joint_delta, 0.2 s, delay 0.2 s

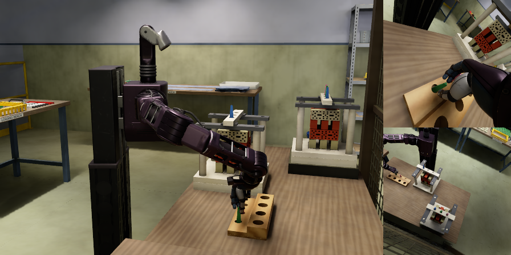R joints 93 74 -119 89 131 -69 -107, 376 -332 66, 1 0 -100, -26 97 0, 25, tips 13 21 104, 20 59 105, 5 58 105, -8 34 55, -18 33 50. Torso joints 640. Base. Camera 241 -1512 586, -1 98 -21, 100 2 0

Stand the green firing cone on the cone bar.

R446471489463521545453501t500500500i500500500m500500500r500500500l500500500 T504 B500500500
